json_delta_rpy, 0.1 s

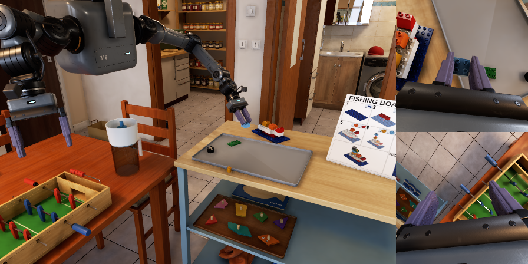R 343 -529 309, 28 -13 -95, -62 -78 -8, 94. L 528 381 103, 65 -35 -68, -48 -88 0, 30. Base. Camera 965 -886 591, -45 81 -38, 88 48 -2

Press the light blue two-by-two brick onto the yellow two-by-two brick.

{"left": {"position": {"x": 3.6, "y": 22.0, "z": 3.2}, "rotation": {"roll": -0.1, "pitch": 0.0, "yaw": -0.5}, "grip": 0.00}}
